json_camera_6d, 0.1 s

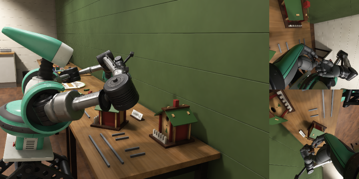R -78 -66 1227, 37 -14 92, -31 91 26, 34, tips 15 22 124, 24 71 126, 6 72 125, -10 41 65, -22 39 60. L -72 -69 1257, -28 16 -94, -63 -77 6, 2, tips 15 -37 124, 24 -59 126, 6 -49 124, -10 -43 56, -22 -42 51. Base. Camera 576, 2 -97 -23
{"right": {"position": [-0.078, -0.066, 1.227], "rotation": [0.872, 0.388, -0.298, -0.315, 0.912, 0.264], "gripper": 0.034, "thumb": [0.015, 0.022, 0.124], "index": [0.024, 0.071, 0.126], "middle": [0.006, 0.072, 0.125], "ring": [-0.010, 0.041, 0.065], "little": [-0.022, 0.039, 0.060]}, "left": {"position": [-0.072, -0.069, 1.257], "rotation": [0.723, -0.611, -0.322, -0.630, -0.775, 0.058], "gripper": 0.002, "thumb": [0.015, -0.037, 0.124], "index": [0.024, -0.059, 0.126], "middle": [0.006, -0.049, 0.124], "ring": [-0.010, -0.043, 0.056], "little": [-0.022, -0.042, 0.051]}, "base": [0.000, 0.000, 0.000]}

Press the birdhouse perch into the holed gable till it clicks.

{"right": {"position": [-0.076, -0.067, 1.232], "rotation": [0.873, 0.389, -0.295, -0.316, 0.911, 0.266], "gripper": 0.034, "thumb": [0.015, 0.022, 0.125], "index": [0.024, 0.071, 0.125], "middle": [0.006, 0.071, 0.125], "ring": [-0.010, 0.041, 0.065], "little": [-0.022, 0.039, 0.059]}, "left": {"position": [-0.072, -0.069, 1.256], "rotation": [0.723, -0.611, -0.322, -0.629, -0.775, 0.057], "gripper": 0.000, "thumb": [0.018, -0.048, 0.121], "index": [0.021, -0.047, 0.121], "middle": [0.006, -0.048, 0.123], "ring": [-0.010, -0.043, 0.055], "little": [-0.021, -0.042, 0.051]}, "base": [0.000, 0.000, 0.000]}
